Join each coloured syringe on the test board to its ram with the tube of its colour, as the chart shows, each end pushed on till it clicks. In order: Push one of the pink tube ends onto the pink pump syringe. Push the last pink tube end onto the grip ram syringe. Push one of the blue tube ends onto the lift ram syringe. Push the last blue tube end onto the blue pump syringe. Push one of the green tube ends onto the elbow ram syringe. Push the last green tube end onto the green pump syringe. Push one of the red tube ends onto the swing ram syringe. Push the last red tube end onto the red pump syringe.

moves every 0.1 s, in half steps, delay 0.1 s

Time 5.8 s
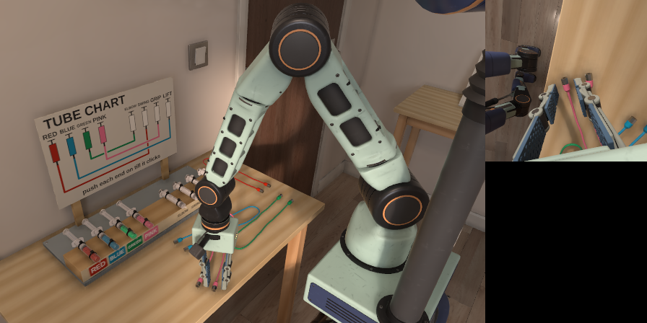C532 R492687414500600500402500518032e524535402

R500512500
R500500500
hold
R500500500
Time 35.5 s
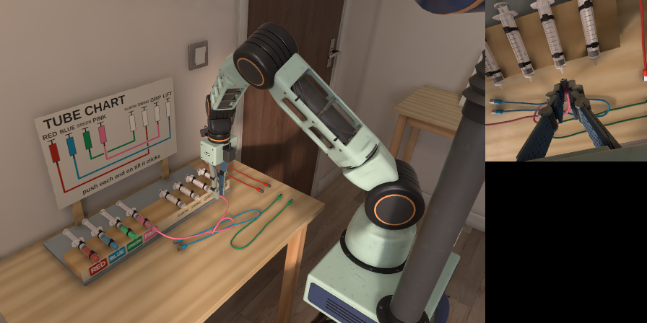C532 R491673488500600500565500576010e514549423

R497502508
R496502507
R494500506
R491500508
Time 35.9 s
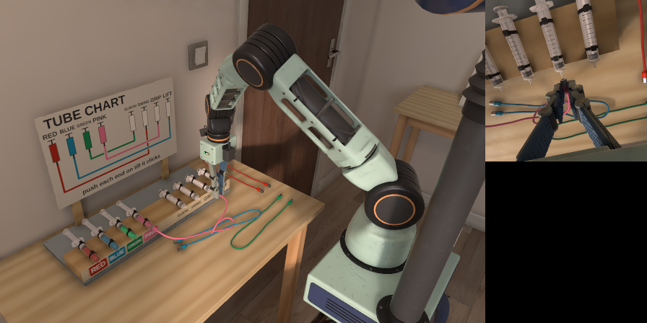C532 R490673490500600500565500576010e513550424

R488500511
hold
hold
hold
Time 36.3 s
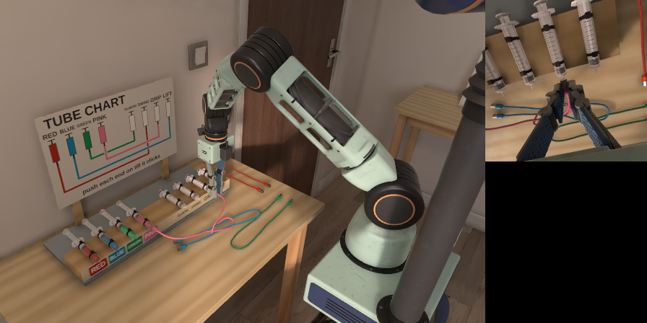C532 R489673491500600500565500576010e512551425

hold
R490498507
R484498512
R481498515e490512501
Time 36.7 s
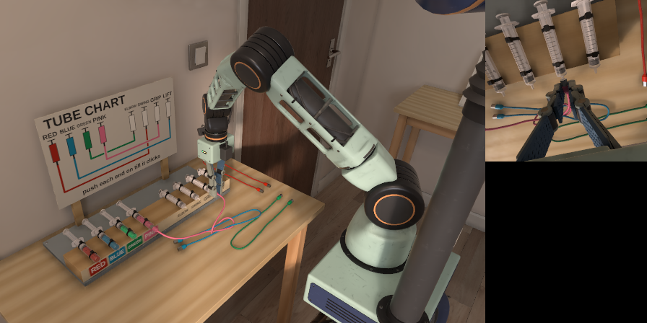C532 R488673491501600499565500576010e512552426

R481498515
R483498514
hold
hold
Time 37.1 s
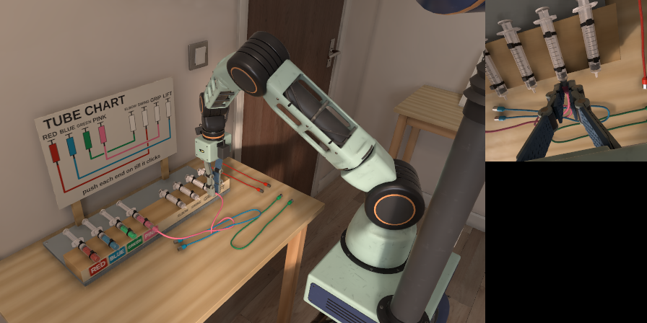C532 R487673492501600499565500576010e511553426

hold
R496498504
R503498497
hold
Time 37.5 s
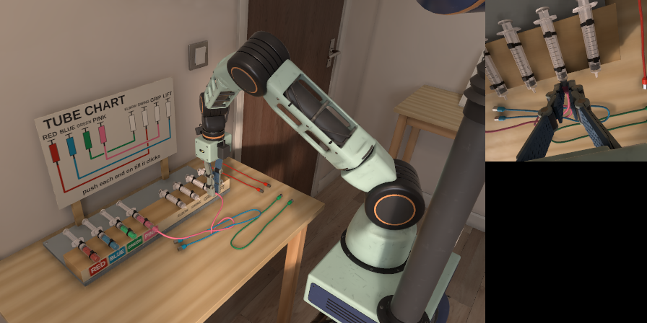C532 R487673492500600500565500576010e511552425

R503498497
hold
hold
hold
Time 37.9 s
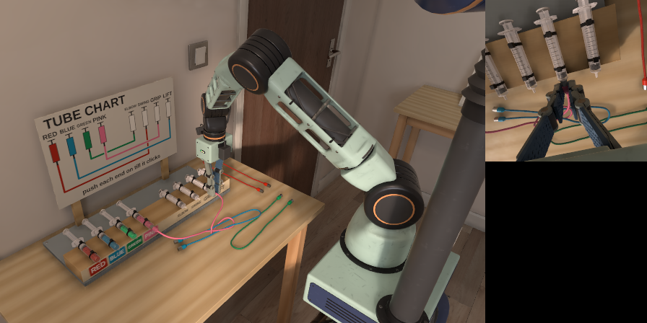C532 R487673492500600500565500576010e511552425

hold
hold
hold
hold
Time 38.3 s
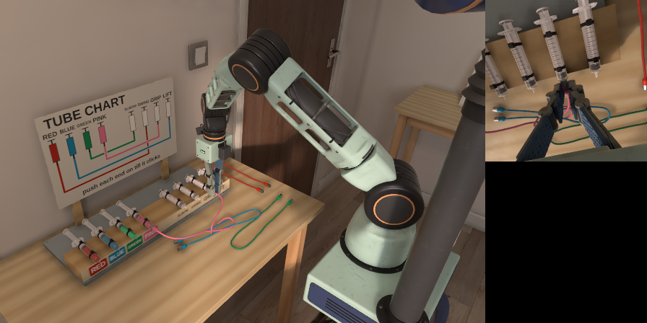C532 R487673492500600500565500576010e512552425

hold
R500500500500500500500
hold
hold
hold
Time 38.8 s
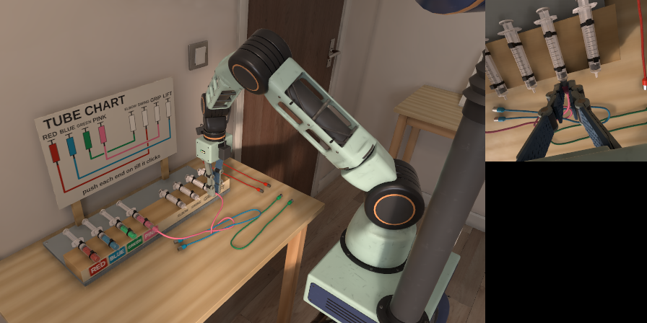C532 R487673492500600500565500576010e511552425

R500500500500500500521
hold
hold
hold
R501498499
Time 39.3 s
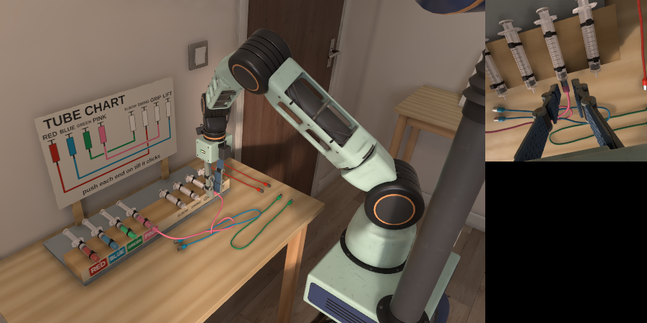C532 R487673492500600500565500576032e511552425

R503480497500498500500
R504456493499492499500
R494444470499472499500
R474446441500448500500
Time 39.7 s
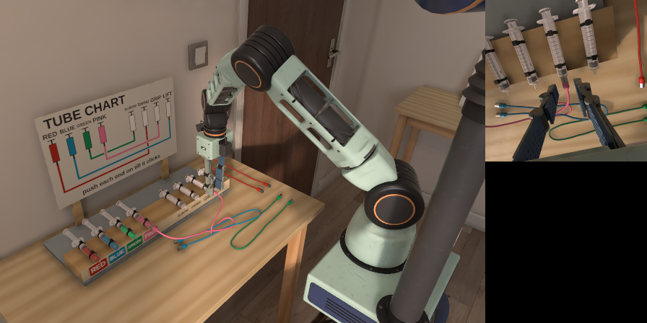C532 R488667491500600500561500579031e515547422

R458464419500428500500
R448490406500416500500e514476456
R444514404500412500500e504490463
R444528407500412500500e496498473
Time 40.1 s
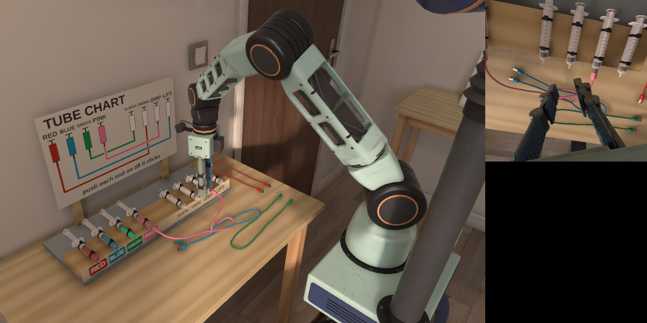C532 R478662473500600500510500600031e519541413

R455554424500420500500e483514491
R467582443499428501500e470530506
R484586469499452501500
R495570489499480501500
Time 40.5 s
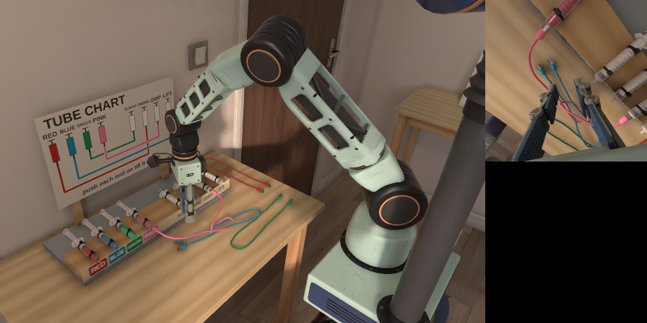C532 R469675458500600500454500589031e513546413

R500540500
R499516501
hold
hold
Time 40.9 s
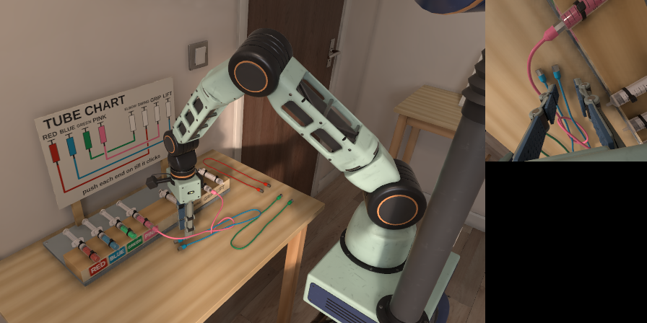C532 R469683458500600500450500587031e511549415

hold
R500502500
R500508500
R500512500
R500512500
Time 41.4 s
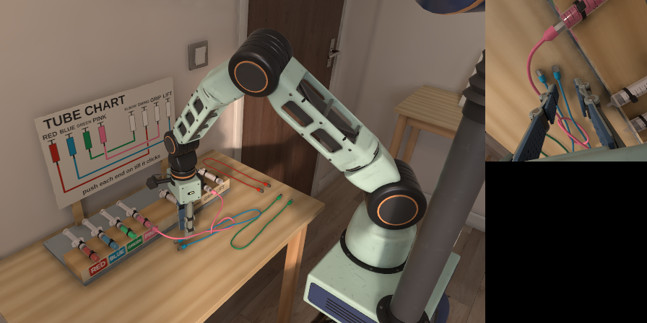C532 R469684458500600500451500587031e511550415

R500510500
R500510500
R500512500
R500512500
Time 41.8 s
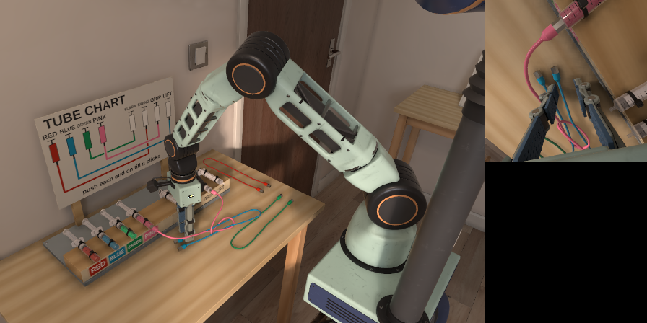C532 R469686458500600500451500587031e510551416

R500512500
R500500500
hold
hold
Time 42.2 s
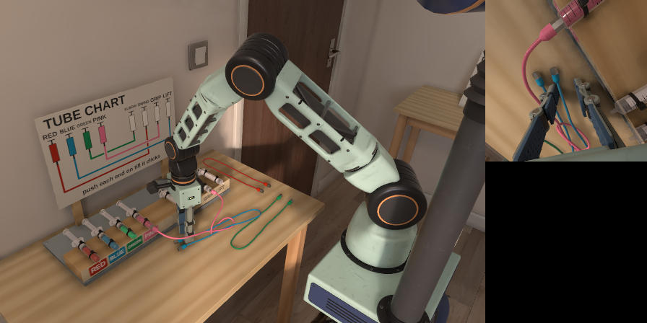C532 R469687458500600500451500587031e510551416

hold
hold
hold
R504500487
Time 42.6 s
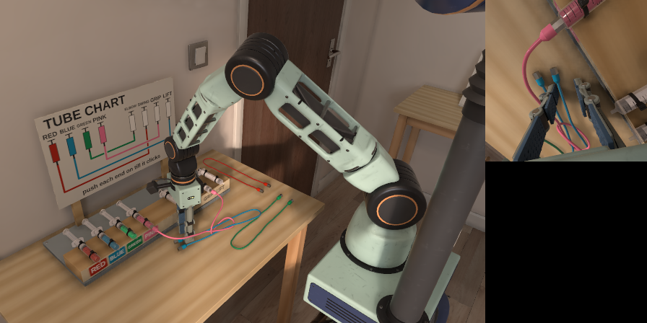C532 R469687458500600500451500587031e510551416

R508498476
R498498474
R485500478
R476500487
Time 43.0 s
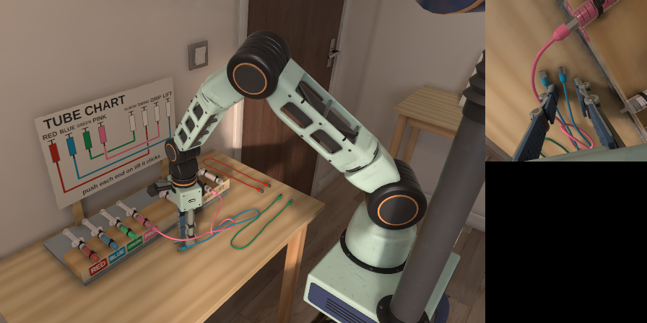C532 R469687453500600500451500587031e510550413

R475500491
R483500497
hold
hold
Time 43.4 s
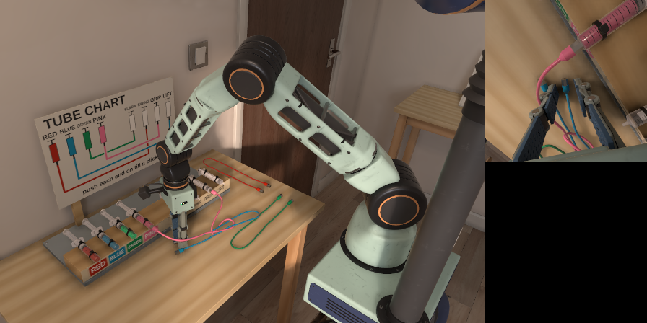C532 R465687452500600500451500587031e509551412

hold
hold
hold
hold
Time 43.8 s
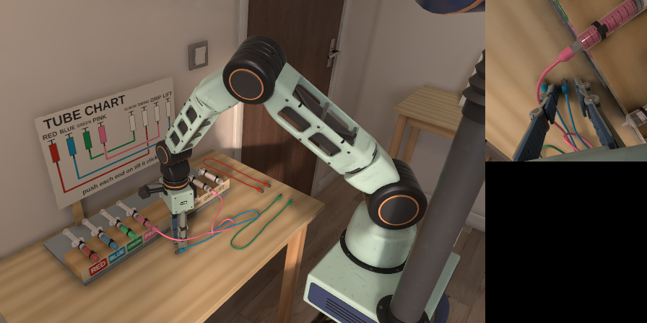C532 R465687452500600500451500587031e509551412

hold
hold
hold
hold
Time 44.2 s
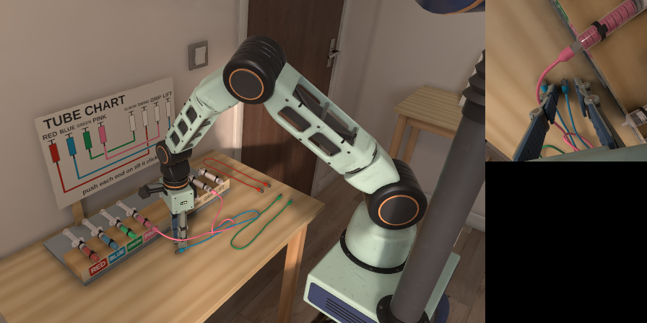C532 R465687452500600500451500587031e509551412

hold
hold
hold
hold
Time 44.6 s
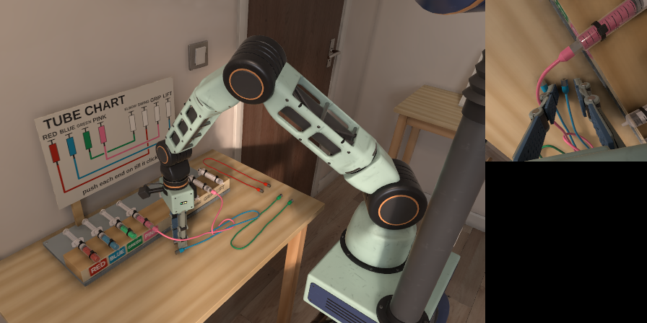C532 R465687452500600500451500587031e509551412

hold
hold
hold
R500500500500512500500
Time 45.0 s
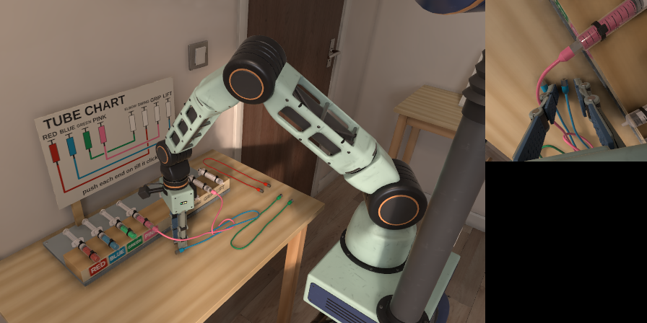C532 R465687452500600500451500587031e509551412

R501500499500526500500
R501504499500522500500
R501510499
R500512500
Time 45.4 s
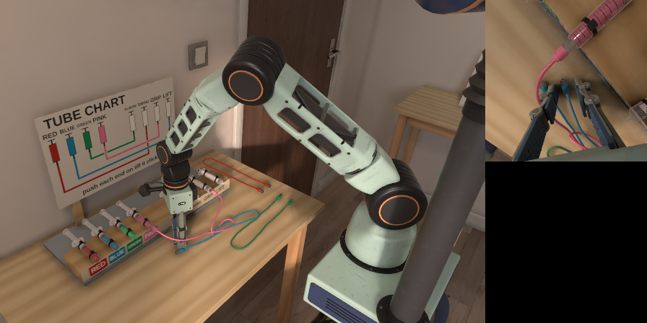C532 R465687452500600500462500593031e508552411

R501500499
hold
hold
hold
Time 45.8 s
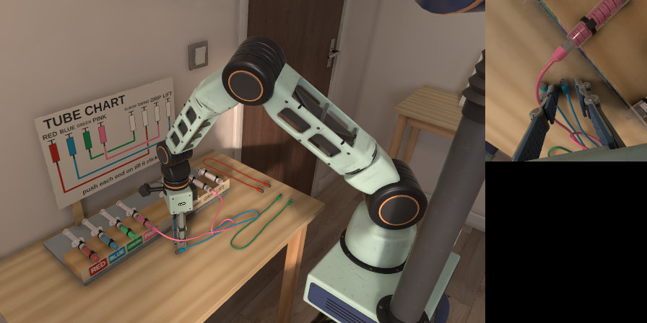C532 R465687452500600500462500593031e508552411

hold
hold
R500500500500500500468
hold
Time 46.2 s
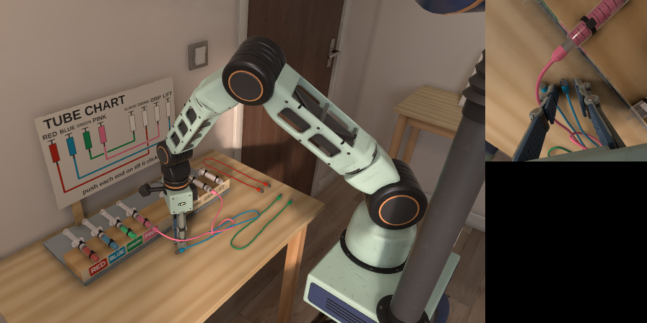C532 R465687452500600500462500593031e508552412

hold
hold
hold
hold
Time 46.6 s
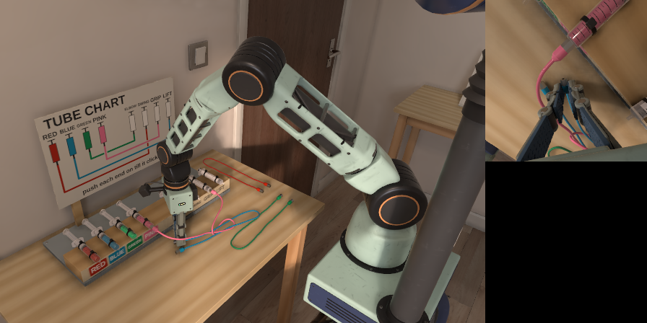C532 R465687452500600500462500593011e508552412

hold
hold
R500478500500502500500
R501452501500506500500
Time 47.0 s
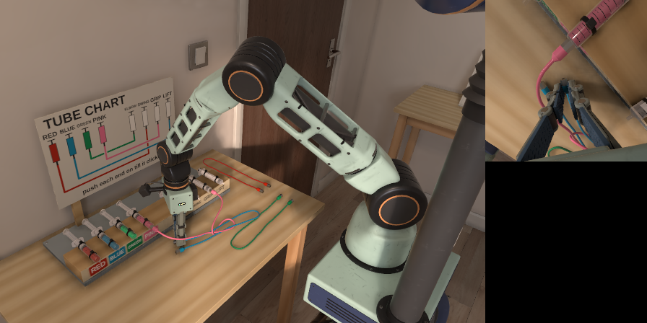C532 R465687452500600500462500593010e509551411

R506422506500518500500
R515408513500530497500
R536420535500540497500
R557444559499546499500e530472505
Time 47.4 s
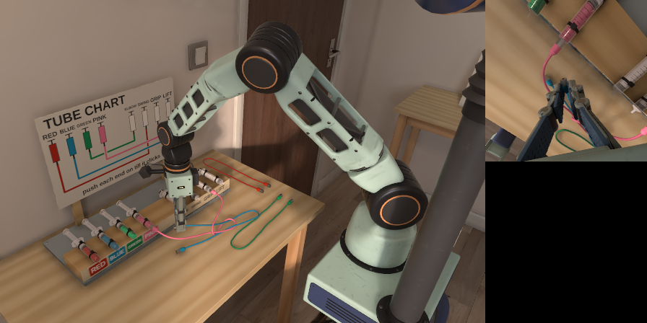C532 R467670454499600500478499598010e517541408

R572470575499552499500
R576492579499554499500
R578502581501556499500
R579502582501556499500
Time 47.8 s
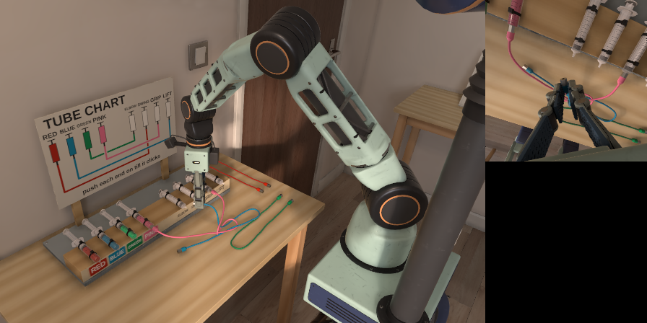C532 R483664470499600500517501599010e521539414

R579500582501552499500e501508535
R575504581499548499500e496514540
R556520582500542500500
R535536583501536499500
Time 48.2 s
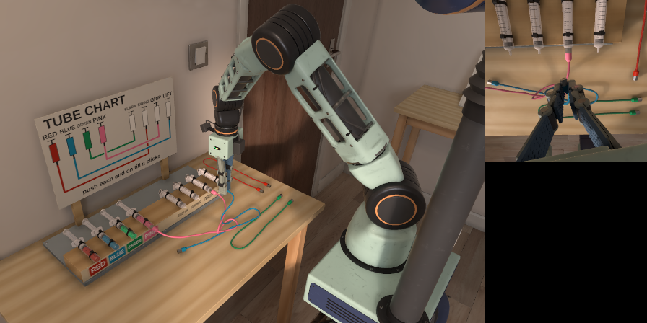C532 R499665487500600499553501585010e520542424

R509542561501522499500
R489538535501510499500
R488522514
hold
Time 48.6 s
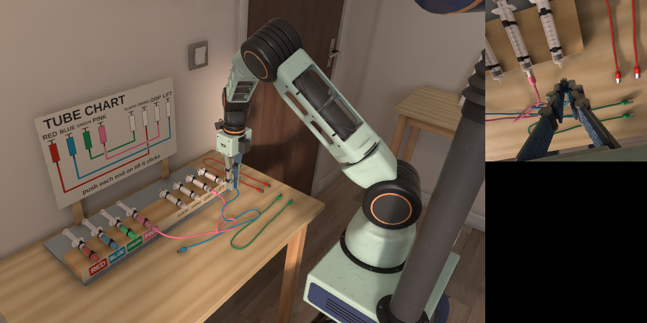C532 R501673499501600499565500576010e516550431

hold
hold
R496498504
R493498507
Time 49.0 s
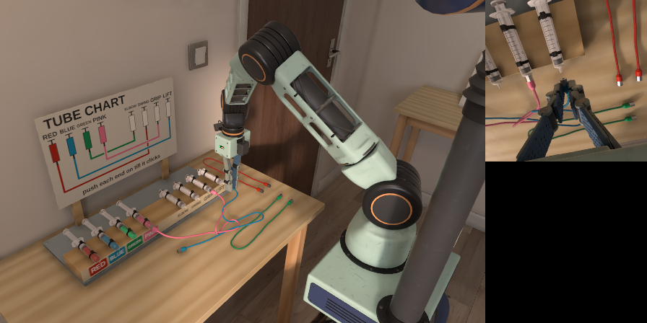C532 R500673499500600500565500576010e516550431

R493498507
R493500507
R489500508
R487500510
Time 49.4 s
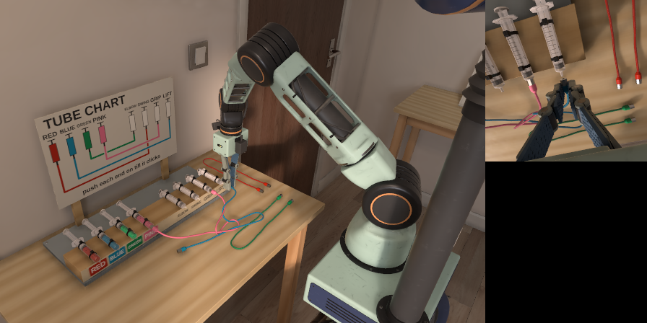C532 R499673501500600500564500576010e515551432

hold
hold
hold
R490498507
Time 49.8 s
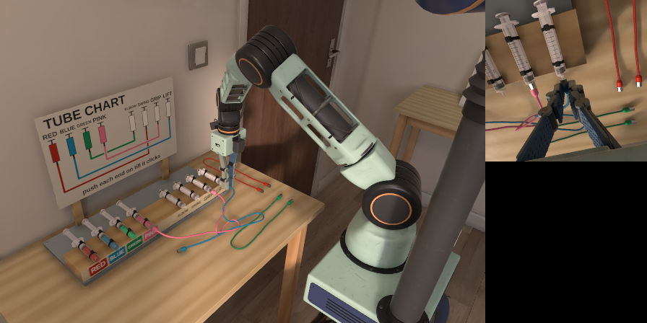C532 R498673501501600499565500576010e515552433

R484498512
R481498515
R481498515
R481498515504500504500
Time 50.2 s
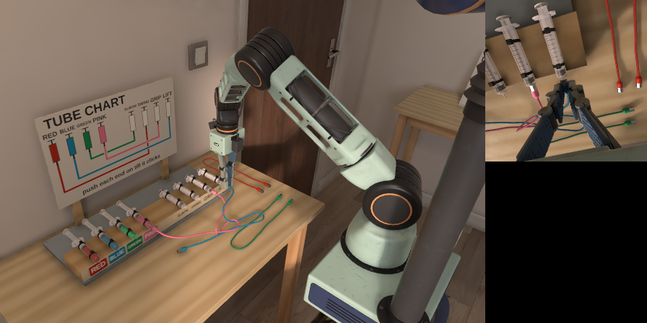C532 R496673502502600499565500576010e514554434

hold
hold
R496498504
R501498499
